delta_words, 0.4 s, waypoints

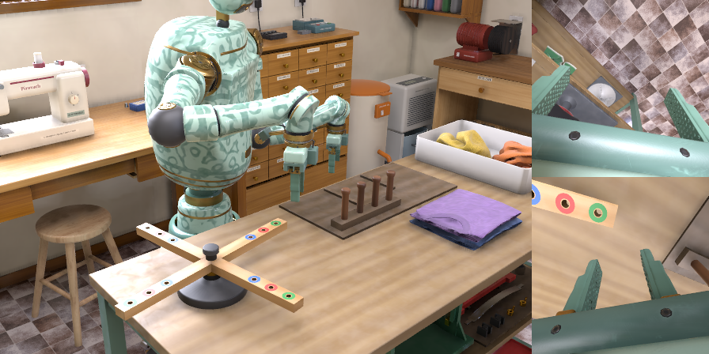R 72 594 1291, 0 100 -1, 22 1 97, 46. L 244 817 2018, 0 100 0, 26 0 97, 110. Base. Camera 1552, 0 40 92, 100 0 0

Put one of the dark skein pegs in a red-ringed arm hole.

R right 125 down 9 away 111 ccw 8 tipright 1 L right 0 tipaway 0 B500500500
